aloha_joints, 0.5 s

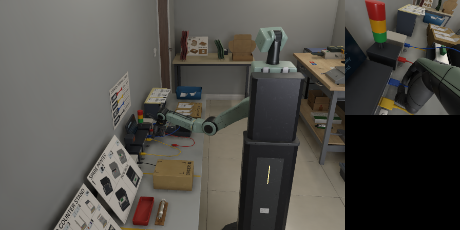R joints -70 46 55 -19 -78 84, 382 712 26, -20 37 -91, 97 -8 -24, 0, tips 27 43 128, 24 70 130, 8 53 90, -13 49 80. Torso joints 576. Base. Camera -1513 278 1059, 90 14 -40, 14 -99 -3
[-1.222, 0.795, 0.957, -0.329, -1.356, 1.469, 0.00, 0.027, 0.043, 0.128, 0.024, 0.070, 0.130, 0.008, 0.053, 0.090, -0.013, 0.049, 0.080, 0.576, 0.000, 0.000, 0.000]

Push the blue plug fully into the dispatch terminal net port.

[-1.222, 0.799, 0.952, -0.328, -1.355, 1.470, 0.04, 0.023, 0.040, 0.129, 0.023, 0.072, 0.130, 0.008, 0.053, 0.089, -0.013, 0.049, 0.080, 0.576, 0.000, 0.000, 0.000]
